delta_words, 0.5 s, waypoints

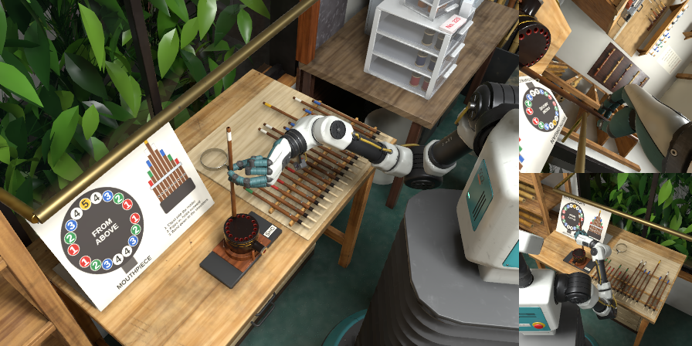R -58 852 727, -100 1 -8, 8 0 -100, 6, tips 15 34 125, 24 56 125, 7 55 125, -9 40 64, -21 40 58. Base. Camera 1136, 0 76 65, 100 0 0

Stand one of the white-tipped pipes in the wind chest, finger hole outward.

R left 2 away 2 ccw 25 close 6t500503499i499500500m499498499r500500500l500500500 B500501500
